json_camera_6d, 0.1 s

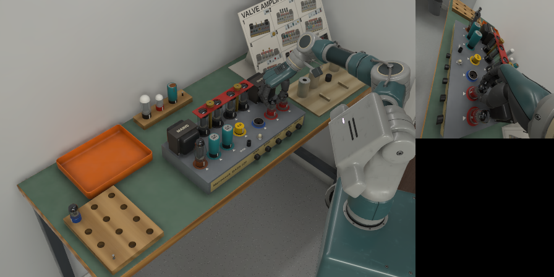R 216 -124 1626, -5 72 70, -97 14 -22, 19, tips 15 31 124, 24 67 125, 6 63 125, -10 43 56, -22 42 51. Base. Camera 1175, 0 -71 -70
{"arm": {"position": [0.216, -0.124, 1.626], "rotation": [0.252, 0.683, -0.686, -0.966, 0.140, -0.215], "gripper": 0.019, "thumb": [0.015, 0.031, 0.124], "index": [0.024, 0.067, 0.125], "middle": [0.006, 0.063, 0.125], "ring": [-0.010, 0.043, 0.056], "little": [-0.022, 0.042, 0.051]}, "base": [0.000, 0.000, 0.000]}

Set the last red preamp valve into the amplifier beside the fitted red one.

{"arm": {"position": [0.216, -0.123, 1.627], "rotation": [0.242, 0.684, -0.688, -0.969, 0.134, -0.208], "gripper": 0.004, "thumb": [0.017, 0.050, 0.117], "index": [0.023, 0.057, 0.122], "middle": [0.005, 0.056, 0.122], "ring": [-0.010, 0.043, 0.055], "little": [-0.022, 0.042, 0.051]}, "base": [0.000, 0.000, 0.000]}
